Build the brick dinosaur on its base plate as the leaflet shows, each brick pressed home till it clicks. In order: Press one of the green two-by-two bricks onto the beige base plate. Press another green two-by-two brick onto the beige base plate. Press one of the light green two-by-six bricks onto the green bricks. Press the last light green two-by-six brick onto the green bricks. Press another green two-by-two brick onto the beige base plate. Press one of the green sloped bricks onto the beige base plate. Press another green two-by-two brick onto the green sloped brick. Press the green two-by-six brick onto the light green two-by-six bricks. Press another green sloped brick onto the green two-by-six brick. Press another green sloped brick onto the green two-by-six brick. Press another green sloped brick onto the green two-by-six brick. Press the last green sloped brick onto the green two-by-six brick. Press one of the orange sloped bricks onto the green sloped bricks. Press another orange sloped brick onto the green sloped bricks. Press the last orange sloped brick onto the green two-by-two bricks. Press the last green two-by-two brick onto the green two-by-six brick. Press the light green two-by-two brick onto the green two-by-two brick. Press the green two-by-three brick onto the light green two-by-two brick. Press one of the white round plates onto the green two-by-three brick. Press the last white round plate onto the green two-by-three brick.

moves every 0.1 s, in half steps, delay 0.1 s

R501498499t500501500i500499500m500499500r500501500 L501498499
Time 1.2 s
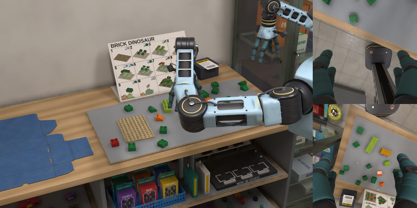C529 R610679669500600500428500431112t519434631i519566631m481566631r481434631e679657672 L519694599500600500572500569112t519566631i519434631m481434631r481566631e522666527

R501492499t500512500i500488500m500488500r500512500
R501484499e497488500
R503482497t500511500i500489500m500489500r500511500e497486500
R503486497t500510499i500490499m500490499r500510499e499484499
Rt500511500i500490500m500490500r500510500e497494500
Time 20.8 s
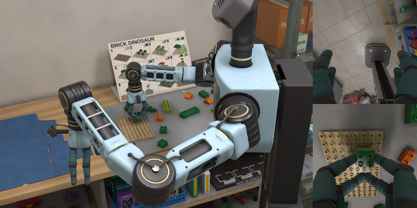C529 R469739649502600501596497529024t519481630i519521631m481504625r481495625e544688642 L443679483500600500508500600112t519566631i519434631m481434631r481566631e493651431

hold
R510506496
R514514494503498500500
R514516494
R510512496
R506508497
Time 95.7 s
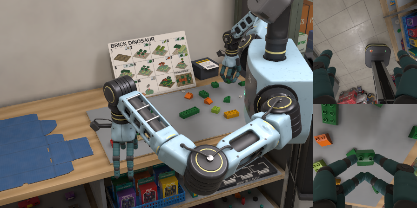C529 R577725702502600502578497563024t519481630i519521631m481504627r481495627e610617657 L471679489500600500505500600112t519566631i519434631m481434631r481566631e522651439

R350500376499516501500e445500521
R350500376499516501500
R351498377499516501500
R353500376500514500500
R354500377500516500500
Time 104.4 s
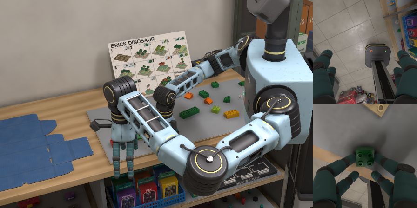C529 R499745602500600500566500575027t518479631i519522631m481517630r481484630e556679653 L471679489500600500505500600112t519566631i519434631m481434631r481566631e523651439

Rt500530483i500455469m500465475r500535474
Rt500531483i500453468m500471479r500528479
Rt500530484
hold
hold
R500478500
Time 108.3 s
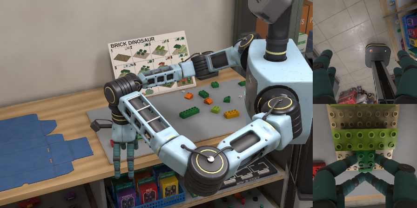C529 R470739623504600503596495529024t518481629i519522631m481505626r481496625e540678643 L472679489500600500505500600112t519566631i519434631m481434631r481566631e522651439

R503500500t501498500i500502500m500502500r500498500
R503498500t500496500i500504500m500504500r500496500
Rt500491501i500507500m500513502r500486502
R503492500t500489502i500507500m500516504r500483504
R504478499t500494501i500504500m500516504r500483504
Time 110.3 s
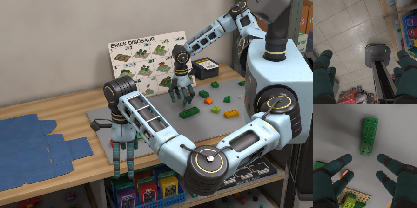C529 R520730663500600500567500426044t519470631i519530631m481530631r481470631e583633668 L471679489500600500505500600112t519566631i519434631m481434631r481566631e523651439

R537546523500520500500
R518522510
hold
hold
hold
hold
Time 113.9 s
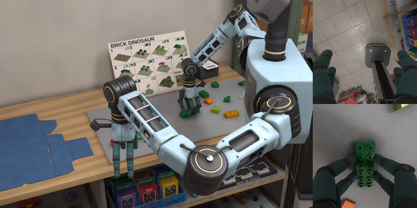C529 R527745666500600500558500419024t519480630i519521630m481520630r481480630e583637668 L471679489500600500505500600112t519566631i519434631m481434631r481566631e523651439

R476438490500486500500
R451416478500470500500
R408406464500448500500
R373408451500428500500
R346428444499412499500
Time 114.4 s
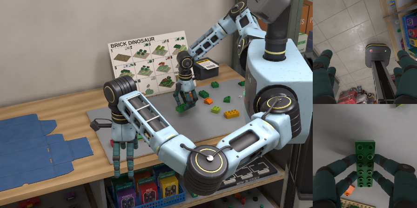C529 R521733664500600500568500427024t519480630i519521630m481520630r481480630e583634668 L472679489500600500505500600112t519566631i519434631m481434631r481566631e522651439

R332452441499404499500e400688478
R325474436499400499500
R322490431500400500500
R328504428501402499500
R341514429503408500500
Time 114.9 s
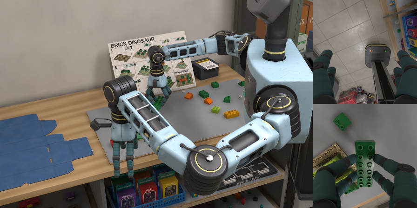C529 R489724653501600499598498481024t519480630i519521630m481520630r481480630e564665663 L471679489500600500505500600112t519566631i519434631m481434631r481566631e522651439

R376524442503426500500
R411530458503446503500
R451530476503468503500
R477526488
hold
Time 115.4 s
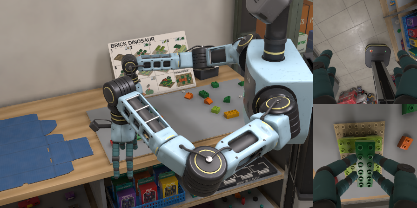C529 R465729643503600499596497528024t519480630i519521630m481520630r481480630e541672647 L471679489500600500505500600112t519566631i519434631m481434631r481566631e523651439

hold
hold
hold
hold
hold
hold
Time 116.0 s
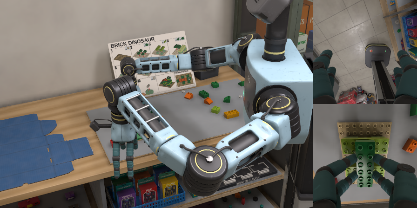C529 R464731643502600500595498530024t519480630i519521630m481520630r481480630e540673646 L471679489500600500505500600112t519566631i519434631m481434631r481566631e523651439

hold
hold
Rt500529485i500455469
R504498499
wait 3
R503502500
R503506500500498500500
R503508500
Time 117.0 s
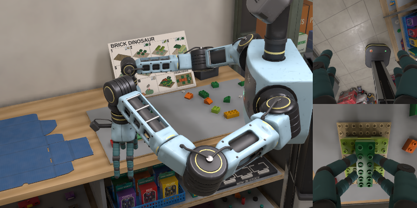C529 R464731643502600500595498530024t519480630i519521630m481520630r481480630e540673646 L471679489500600500505500600112t519566631i519434631m481434631r481566631e523651439

R504508499
R504508499
R501510499
R501516499
R500524500
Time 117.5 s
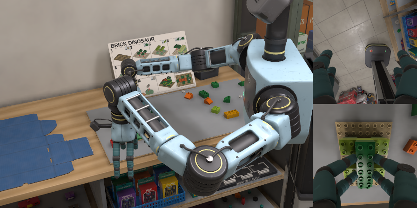C529 R464733643502600500595498531024t519480630i519521630m481520630r481480630e540673646 L472679489500600500505500600112t519566631i519434631m481434631r481566631e523651439

R500528500
R499532501t499530484i500455470
hold
R500532503
hold
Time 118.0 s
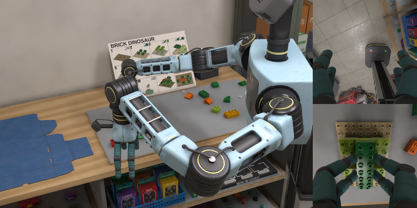C529 R464733643501600501595499531024t518481629i519521630m481521630r481480630e539673645 L472679488500600500505500600112t519566631i519434631m481434631r481566631e522651439

hold
R501516501
R503502500
R501496499
R501490499
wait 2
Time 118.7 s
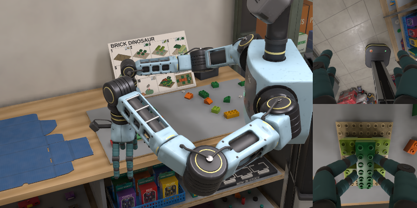C529 R464733643502600500595498531024t518481629i519521630m481521630r481480630e539673646 L471679489500600500505500600112t519566631i519434631m481434631r481566631e522652439

hold
hold
hold
hold
hold
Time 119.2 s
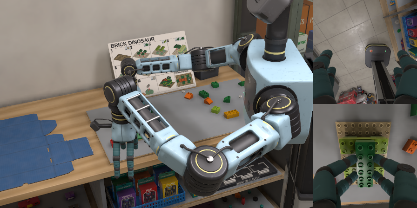C529 R464732643502600500595498531024t518481629i519521630m481521630r481480630e540673646 L471679489500600500505500600112t519566631i519434631m481434631r481566631e523651439

hold
hold
R500500500
R500502500
R500504500
R501506499
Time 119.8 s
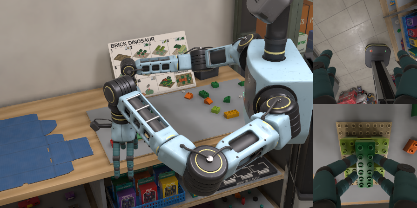C529 R464732643502600500595498531024t518481629i519521630m481521630r481480630e540673646 L471679489500600500505500600112t519566631i519434631m481434631r481566631e523651439

R503510500
R503516500
R503522500
R501526501
R501530501
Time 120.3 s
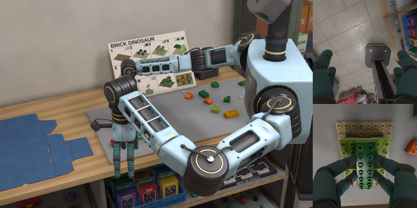C529 R464733643501600500595499531024t518481629i519521630m481521630r481480630e539673645 L472679489500600500505500600112t519566631i519434631m481434631r481566631e523651439

hold
hold
R501524501
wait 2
R501514501t500516494i500474489m500474489r500524489
R503506500500500500500t500499500i500499500m500499500r500499500
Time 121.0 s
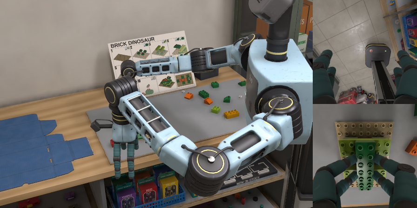C529 R464734643502600501595498531024t518481629i519521630m481521630r481480630e538674644 L472679488500600500505500600112t519566631i519434631m481434631r481566631e522651439

R503502500t500498500i500502500m500502500r500498500
R504498499t500496500i500504500m500504500r500496500
Rt500494501i500505500m500505500r500494501
R504492499t500493501i500505500m500506500r500493501
R504486499t500495501m500504500
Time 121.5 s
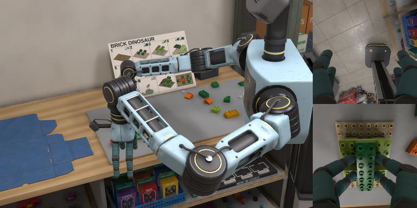C529 R463734643502600500595498531035t518475630i519526631m481526631r481475630e539674645 L471679489500600500505500600112t519566631i519434631m481434631r481566631e523651439

R504476499
R503464500
R504452501499502501500t500498500i500501500m500501500r500498500
R515448510499508501500
R534450520497518500500
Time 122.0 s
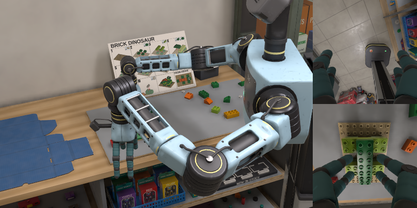C529 R464730643501600501595499531041t518471631i519529631m481529631r481471631e540672647 L471679489500600500505500600112t519566631i519434631m481434631r481566631e523651439

R567464546497540500500
R600478570496562499500
R629490594493580499500
R649496606492592500500
R659498613490596501500
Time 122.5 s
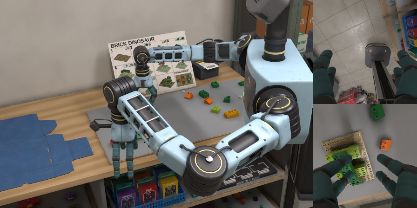C529 R479723654500600497600500497043t518470630i519529631m481530631r481470631e553669657 L471679489500600500505500600112t519566631i519434631m481434631r481566631e523651439

R662496613490600501500
R660494609491600503500
R659492607493600501500
R659492610494600503500
R660492615494602506500
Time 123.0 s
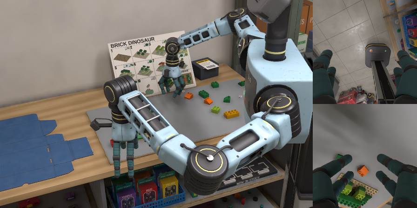C529 R507724674495600493581500441043t518470630i519529631m481530631r481470631e580641668 L472679489500600500505500600112t519566631i519434631m481434631r481566631e523651439

R663492620496604507500
R664494619499604507500
R664494619499602507500
R663496615501600507500
R663496615501600507500
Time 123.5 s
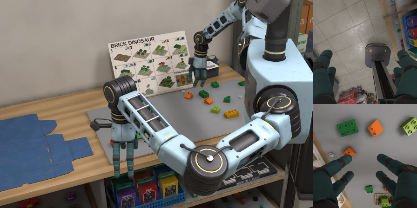C529 R540723699486599496518499402043t518470630i519529631m481530631r481470631e591619663 L471679489500600500505500600112t519566631i519434631m481434631r481566631e523651439

R662498610503600506500
R662500610504600507500e538514496
R662504610506600506500e533526502
R662518610506600506500
R659534607507598504500
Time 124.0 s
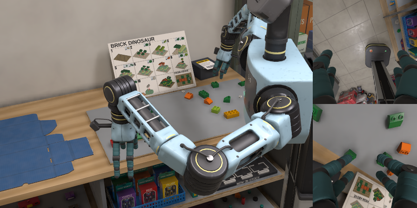C529 R572723722482598509451499413043t518470630i519529631m481530631r481470631e600620661 L471679489500600500505500600112t519566631i519434631m481434631r481566631e522651439

R648552599506592503500
R628560587507580501500
R591556564507560499500
R556544543507538499500
R527526521
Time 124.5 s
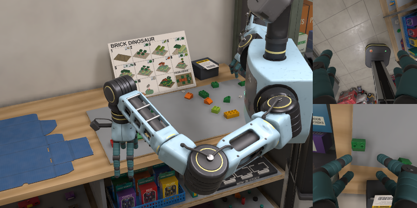C529 R596733739487597519414499449043t518470630i519529631m481530631r481470631e599636666 L471679489500600500505500600112t519566631i519434631m481434631r481566631e522651439

hold
R504504501
hold
hold
hold
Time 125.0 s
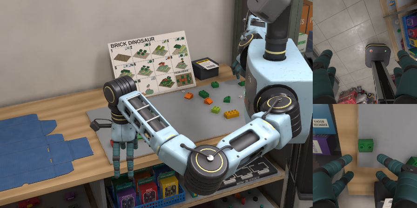C529 R599736743489597522410500457043t518470630i519529631m481530631r481470631e597641667 L471679489500600500505500600112t519566631i519434631m481434631r481566631e523651439

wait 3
R501498496
hold
R500498497
hold
hold
R501512493
R500524489m500499500r500501500
